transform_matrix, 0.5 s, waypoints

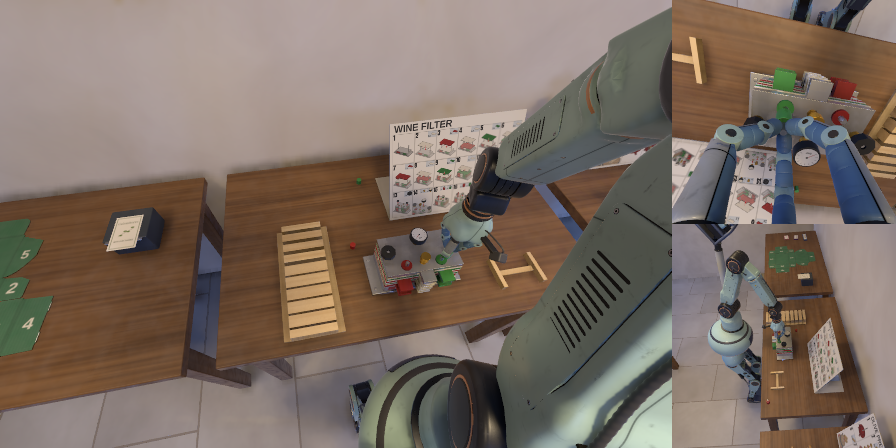R 307 -125 179, 1 0 -100, 34 94 0, 4, tips 0 -11 145, 9 5 145, -8 5 146. Base. Head -10 56. Camera 39 198 754, 55 -10 -83, -17 -98 0
matrix: -0.941 0.338 0.010 0.307 0.338 0.941 -0.004 -0.125 -0.011 -0.001 -1.000 0.179; gripper: 0.004; thumb: 0.000 -0.011 0.145; index: 0.009 0.005 0.145; middle: -0.008 0.005 0.146
base: 0.000 0.000 0.000
head: -0.175 0.979

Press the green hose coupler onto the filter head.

matrix: -0.940 0.338 0.043 0.306 0.337 0.941 -0.010 -0.123 -0.044 0.005 -0.999 0.169; gripper: 0.000; thumb: 0.000 0.002 0.138; index: -0.006 -0.004 0.135; middle: 0.007 -0.006 0.135
